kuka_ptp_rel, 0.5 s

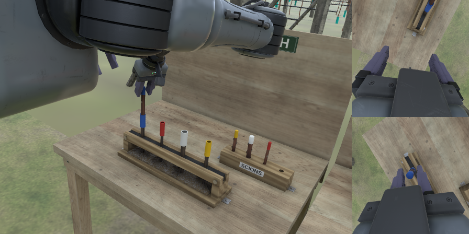R joints 79 9 -89 90 -61 -14 96, 473 133 265, 16 43 -89, 94 -35 0, 30. L joints 71 70 -71 103 -74 11 48, 476 323 298, 11 -41 -91, -97 -25 0, 94. Torso joints 568. Base. Camera -220 -513 627, 73 53 -43, 61 -79 6

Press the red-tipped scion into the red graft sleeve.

R: PTP_REL {A1 1.74, A2 0.07, A3 0.03, A4 0.75, A5 -0.64, A6 1.18, A7 1.49}
R: GRIP(32.3)
L: PTP_REL {A1 -0.09, A2 -0.04, A3 -0.05, A4 -0.07, A5 0.12, A6 -0.06, A7 -0.07}
SET_torso({t1 1.1})
